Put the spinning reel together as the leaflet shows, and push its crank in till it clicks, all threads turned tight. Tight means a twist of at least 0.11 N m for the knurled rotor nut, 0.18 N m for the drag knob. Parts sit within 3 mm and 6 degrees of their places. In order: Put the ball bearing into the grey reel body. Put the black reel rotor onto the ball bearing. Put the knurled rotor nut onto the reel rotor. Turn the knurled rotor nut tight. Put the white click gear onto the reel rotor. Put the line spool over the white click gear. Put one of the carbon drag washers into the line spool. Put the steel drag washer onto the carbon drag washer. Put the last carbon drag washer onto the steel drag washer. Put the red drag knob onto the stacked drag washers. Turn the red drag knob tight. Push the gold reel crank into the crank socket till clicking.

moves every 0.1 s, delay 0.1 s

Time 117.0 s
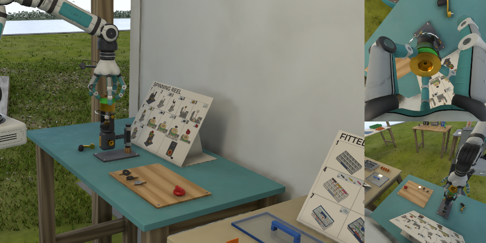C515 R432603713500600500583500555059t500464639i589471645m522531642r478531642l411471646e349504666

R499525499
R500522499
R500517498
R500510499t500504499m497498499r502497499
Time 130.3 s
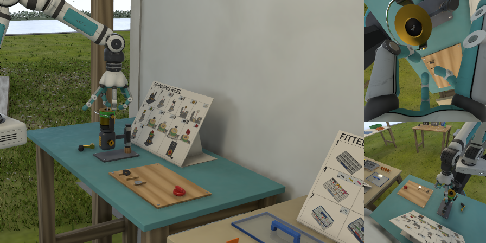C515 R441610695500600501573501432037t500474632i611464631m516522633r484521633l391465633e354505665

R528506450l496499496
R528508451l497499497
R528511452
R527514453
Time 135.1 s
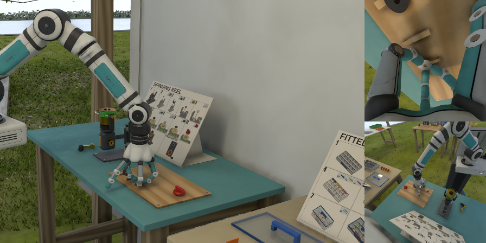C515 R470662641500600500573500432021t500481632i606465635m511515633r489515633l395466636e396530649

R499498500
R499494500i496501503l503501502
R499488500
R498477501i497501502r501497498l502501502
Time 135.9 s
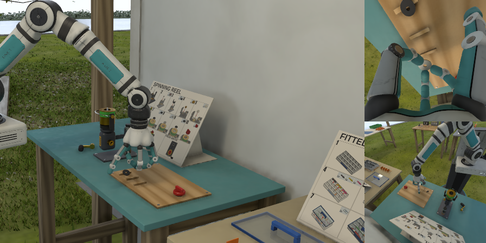C515 R469646643500600500573500432021t500481632i598468641m511515633r489515633l403468641e389523651

R486454522500501500500t500504498i498501501m499498499r502496498l502501501
R482458528500501500500i497501502
R479463533l502501501
R477469537500501501500
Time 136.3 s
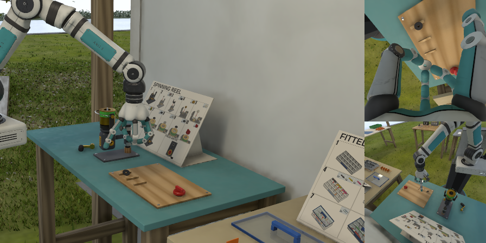C515 R464627653501600500572499431021t500482633i595469642m511515633r489515633l405469642e377514655

R476473539
R475477541500501501500
R474481542501502500500t500504497i499500500r501496497l501500501
R473485543
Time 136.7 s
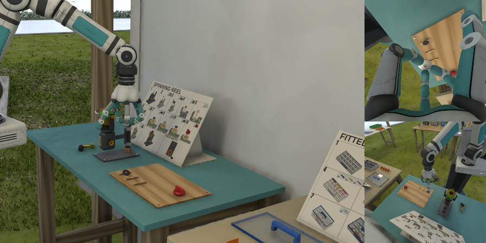C515 R454616671500600499571499430021t500482633i594469643m511515633r489515633l406469642e365508660

R473488544
R473490545500501501500
R473492544
R473494543501501500500
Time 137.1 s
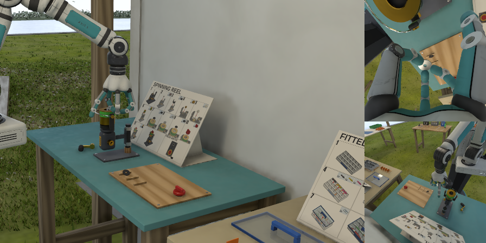C515 R444612691500600499570499428021t500482633i593469643m511515633r488515633l406469643e356505664

R474496542501501500500
R478497537
R482498529501501501500
R488499520
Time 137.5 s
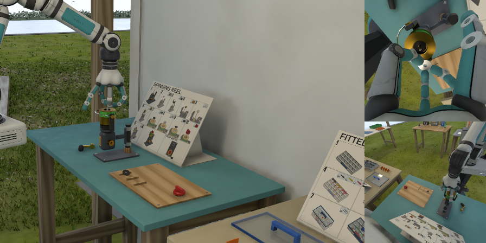C515 R434610708501600499569499427021t500482633i593469643m511515633r488515633l406469643e352505667

R492499512
R496499505
hold
Rm500498499
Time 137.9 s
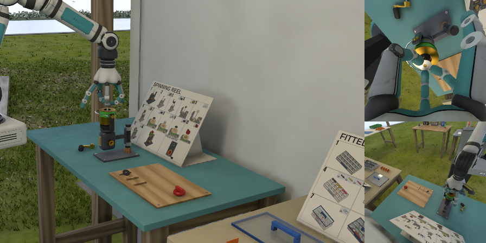C515 R432610713500600500568500427021t500482633i593469643m511515633r488515633l406469643e351505668

hold
hold
hold
R500500499
R500500498
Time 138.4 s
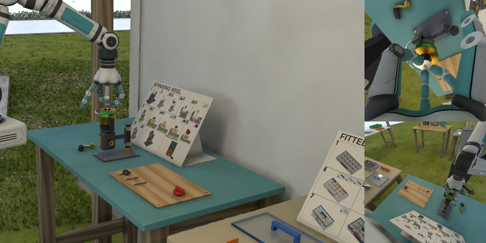C515 R432610713500600500568500427021t500482633i593469643m512515633r488515633l406469643e351505668

hold
hold
hold
R500504500
R500509500
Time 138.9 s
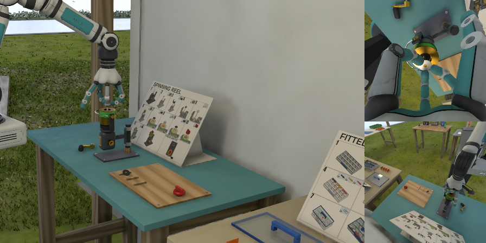C515 R432610713500600500568500427021t500482633i593469643m512515633r488515633l406469643e351505668

R500511500
R500509499t500503498m499499500r502497498
R499505499t500501499m499500500r501499499
Rt500499500m500501500r500501500
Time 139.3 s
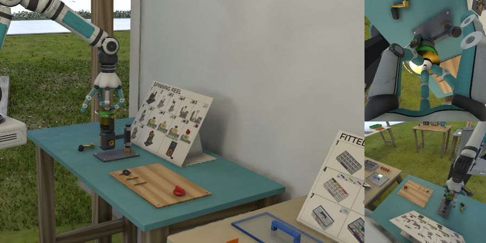C515 R432615713500600500568500427021t500482633i593469643m512515633r488515633l406469643e353505669

Rm501501500
R500499499t500498500r499501500
Rt500496500i508498495m502503500r498503500l492498495
Ri512496493l487496492
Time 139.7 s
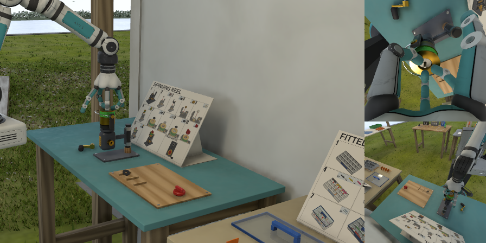C515 R432615713500600500568500427024t500480633i594469643m512516633r488516633l406469643e353505669

Ri512496492l487496491
Ri511497492l489496491
Ri508498493l495499496
Ri506498495l496499496
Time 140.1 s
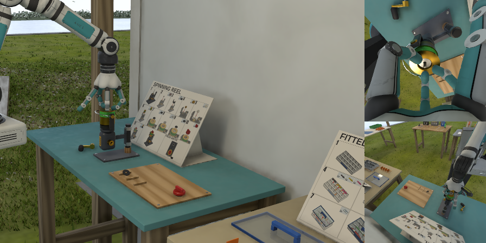C515 R432615713500600500568500427029t500477632i608465634m514518633r486518633l394465635e353505669

Rl496499497
Rl496498496
R500498499
R500492498
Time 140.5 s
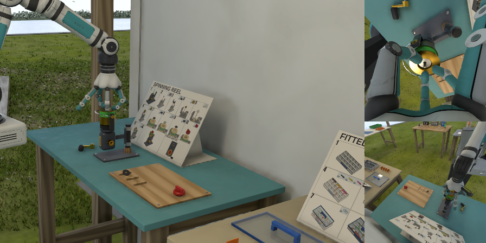C515 R432615713500600500568500427029t500477632i612463630m514518633r486518633l389464631e353505669

R501486496t500498500m501502500r500501500
R507486485499500499500t500497500i500500499m502503500r499503500l499500499
R515492473
R521498461499501499500i501500499
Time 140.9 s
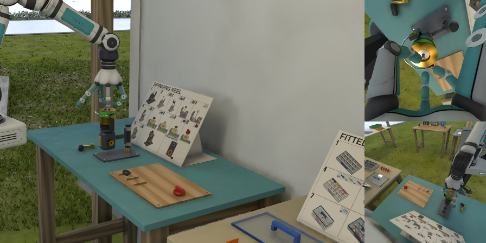C515 R433611711500600500568499427032t500476633i612464630m514519633r486519633l388463630e352505668

R526503454498502498500r499501500
R527508451497502498500
R527512451497501498500
R527518453498501497500
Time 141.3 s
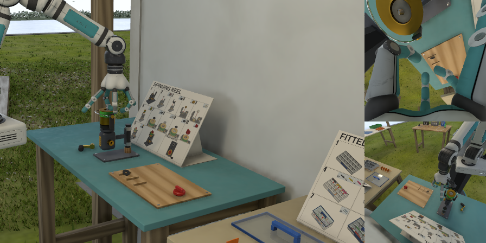C515 R444613690502600497567496426036t500474632i613463629m516521633r485521633l387463629e355505665

R525524456497502497500
R522532460497502497500
R519539465497501497500
R515545473497501497500
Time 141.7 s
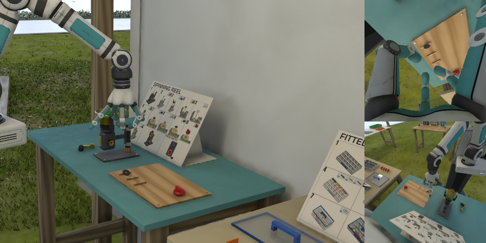C515 R454624671505600493565492424036t500474632i613463629m516521633r485521633l387463629e363508662

R511549481497501497500
R506546488498501497500
R502539494499501498500
R500528498499501499500
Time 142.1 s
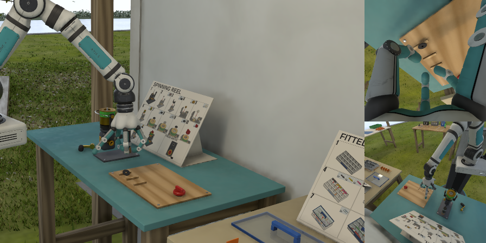C515 R458644663508599490563487424036t500474632i613463629m516521633r485521633l387463629e376514661

R500517499
R499508500
R499502500500500499500
hold
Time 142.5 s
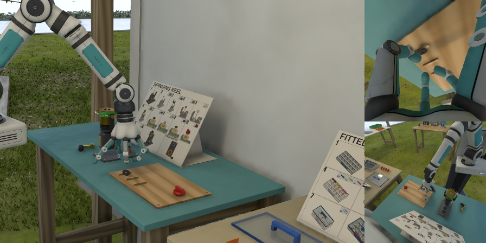C515 R458651663508599489563486423036t500474632i613463629m516521633r485521633l387463629e381517662

hold
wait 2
R498499500
hold
R499498500
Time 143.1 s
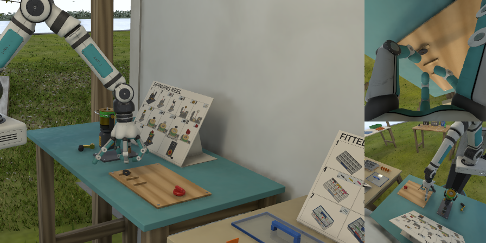C515 R458651663509599489563486423036t500474632i613463629m516521633r485521633l387463629e381517662

hold
hold
R499506499
R499513499
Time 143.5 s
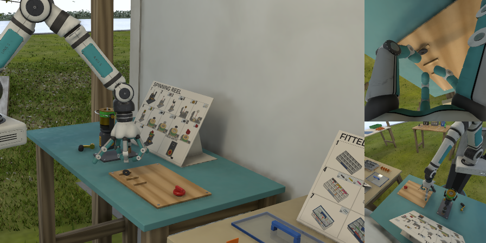C515 R458651663509599489563486423036t500474632i613463629m516521633r485521633l387463629e381517662

R499518500
R500519500
R499515500
R499509499
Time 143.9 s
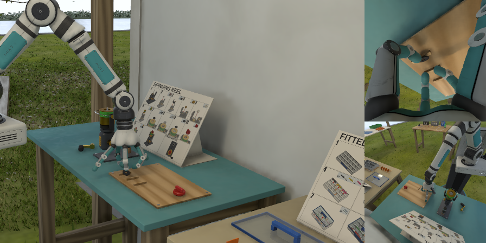C515 R458659663508599489563486423036t500474632i613463629m516521633r485521633l387463629e385520663

R500504497
R502501495
R504499495
R503500495
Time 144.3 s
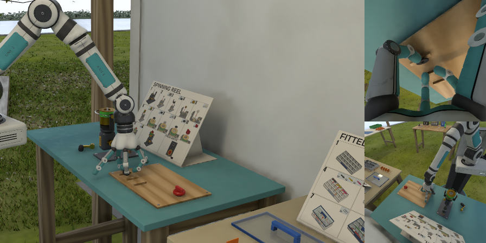C515 R459660662509599489563486423036t500474632i613463629m516521633r485521633l387463629e387521662

R503500494
R503499494
R503499494
R502499495
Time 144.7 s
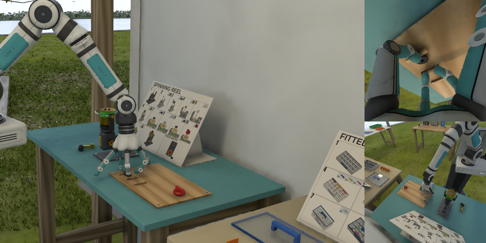C515 R460661660509599489563486423036t500474632i613463629m516521633r485521633l387463629e388522661

R501499497
hold
hold
hold
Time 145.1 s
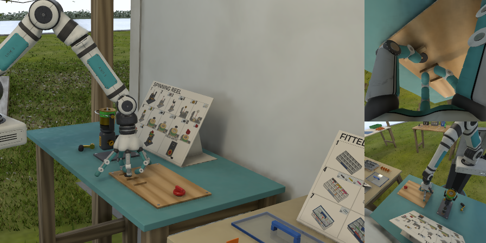C515 R461661659509599489563486423036t500474632i613463629m516521633r485521633l387463629e388522661

R499493500
R497487500
R492484500501503501500
R487484501503506503500
R484487502504510505500
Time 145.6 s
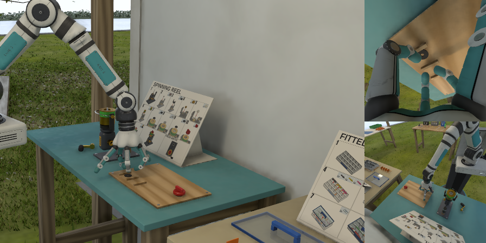C515 R460657659508599490562487422036t500474632i613463629m516521633r485521633l387463629e385520661

R483491502505512506500
R482495501506513506500
R482497501507513505500
R484498501505511504500
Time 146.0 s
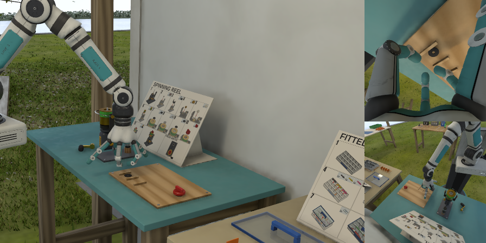C515 R453653660500600496549497413036t500474632i613463629m516521633r485521633l387463629e382517659

R488499501503507503500
R494499501502503501500
hold
R499499499
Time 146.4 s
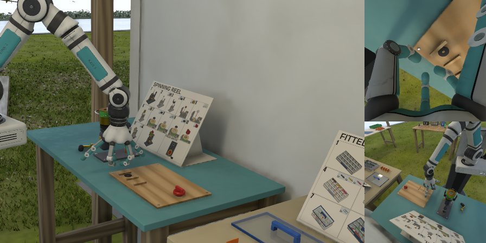C515 R448652661496600502538504408036t500474632i613463629m516521633r485521633l387463629e380516658

hold
hold
hold
R499500499500496500500
R499500498500493500500
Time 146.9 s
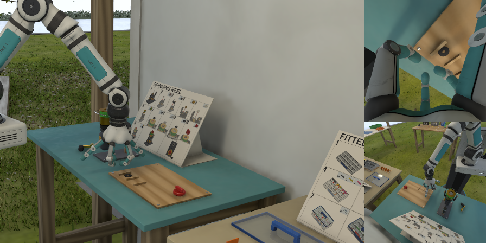C515 R448652661496600503538504408036t500474632i613463629m516521633r485521633l387463629e380516658

R499499498500495500500
hold
hold
hold
R499507500
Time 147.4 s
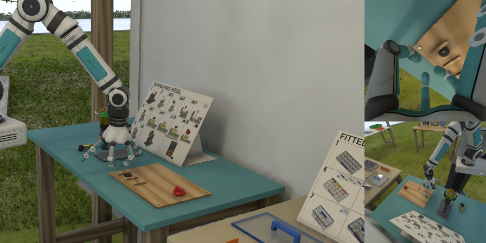C515 R448652661496600502544504410036t500474632i613463629m516521633r485521633l387463629e380516658

R499515501
R499520501
R499521500
R499517499
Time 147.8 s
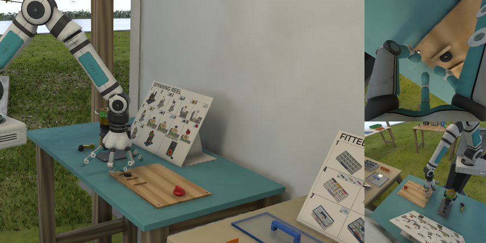C515 R448659661495600502544504410036t500474632i613463629m516521633r485521633l387463629e384518658

R499510500
R501504501
R503501502
R504499502
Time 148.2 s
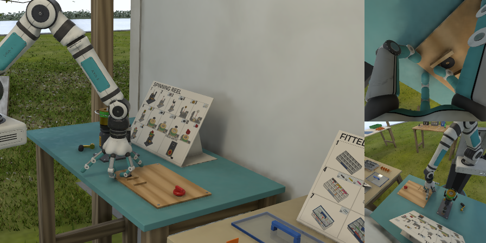C515 R448663661496600502544504410036t500474632i613463629m516521633r485521633l387463629e387521658

R504499502
R504499502
R504499502
R504499502
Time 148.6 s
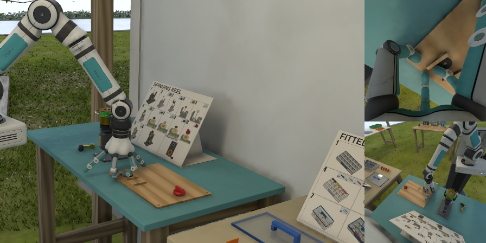C515 R450663662495600502544504410036t500474632i613463629m515521633r485521633l387463629e388522659

R504499502
R504499503
R504499503
hold
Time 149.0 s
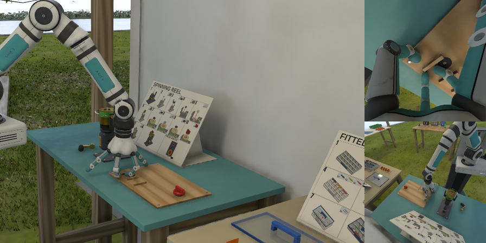C515 R452663663495600502544504410036t500474632i613463629m515521633r485521633l387463629e389523659

hold
hold
R500492499
R500485499500499500500
R501483500500493500500
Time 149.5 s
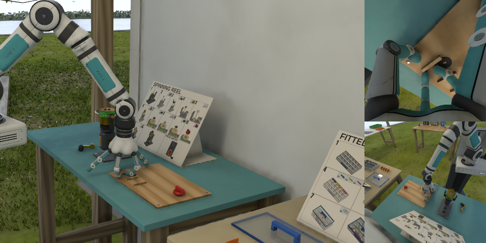C515 R453662664495600502544504410036t500474632i613463629m515521633r485521633l387463629e389523659

R502486500500485500500
R503489500500477499500
R504492499500471499500
R504494499500468499500
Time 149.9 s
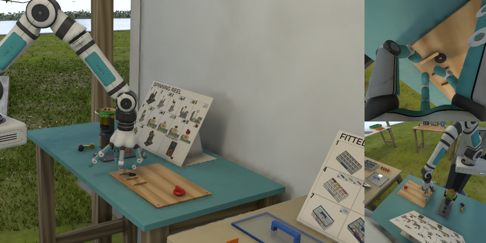C515 R454656664496600501562504421036t500474632i613464629m515521633r485521633l387463629e386521659

R504494499500468499500
R504494500500468499500
R505495500500468499500
R506496499500469499500
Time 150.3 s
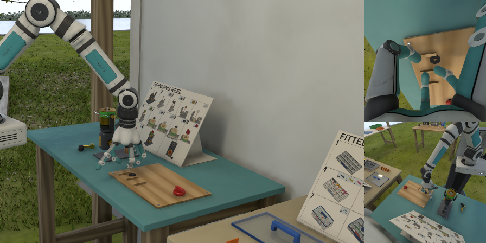C515 R456654663497600499591503458036t500474632i613464629m515521633r485521633l387463629e386520660

R506497499500469499500
R505497499501468499500
R506497499501468499500
R506498498501468499500
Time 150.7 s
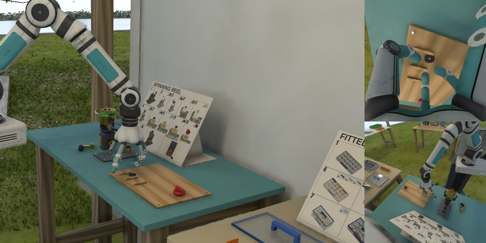C515 R459653663499600499600501504036t500474632i613464629m515521633r485521633l387463629e386520660

R506499499501469499500
R506499499501473500500
R506498499500478500500
R504498499500487499500
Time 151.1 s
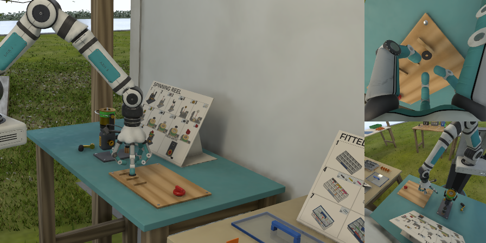C515 R462653663500600500588500547036t500474632i613464629m515521633r485521633l387463629e387521659

R500499500
hold
hold
R498506502
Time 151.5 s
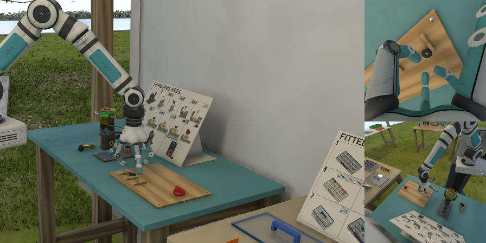C515 R463653662500600500582500557036t500474632i613464629m515521633r485521633l387463629e388522659

R497514503
R497521502
R498523501
R499519500500500500500
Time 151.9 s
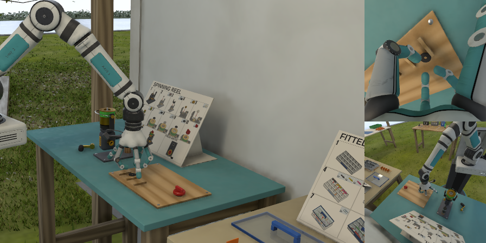C515 R463657663500600500582500557036t500474632i613464629m515521633r485521633l387463629e390524660

R499511499
R499504499
hold
hold
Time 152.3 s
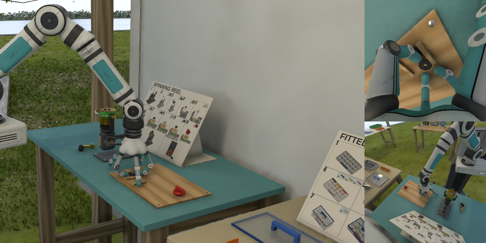C515 R463664663500600500582500557036t500474632i613464629m515521633r485521633l387463629e393527660

Rt500503500m498497500r502497500
Rt500507500m496495500r504494500
Rt500510500m494492500r506492500
Rt500501499i499500501m499499499r501499499l501500501
Rt500503498i494502505m498497498r502497498l505502505
